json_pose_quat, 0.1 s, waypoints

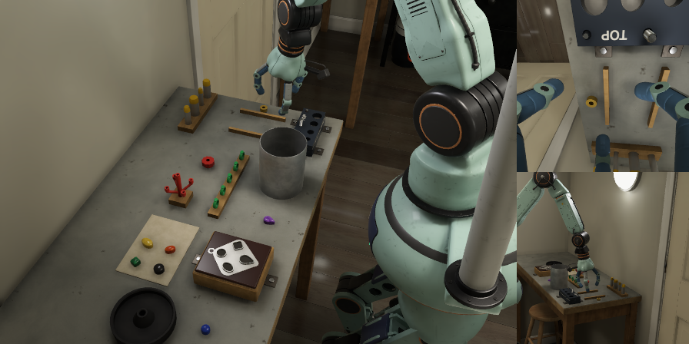R 360 -255 77, 17 -11 -98, 52 85 -1, 83, tips 0 -55 147, 41 23 146, -40 23 146. Base. Camera 91 719 783, 22 -68 -69, -95 -32 1
{"arm": {"position": [0.360, -0.255, 0.077], "rotation": [0.099, 0.271, 0.957, -0.031], "gripper": 0.083, "thumb": [0.000, -0.055, 0.147], "index": [0.041, 0.023, 0.146], "middle": [-0.040, 0.023, 0.146]}, "base": [0.000, 0.000, 0.000]}

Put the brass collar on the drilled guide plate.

{"arm": {"position": [0.385, -0.271, 0.072], "rotation": [0.103, 0.088, 0.989, -0.056], "gripper": 0.058, "thumb": [0.000, -0.045, 0.147], "index": [0.026, 0.015, 0.132], "middle": [-0.026, 0.015, 0.132]}}
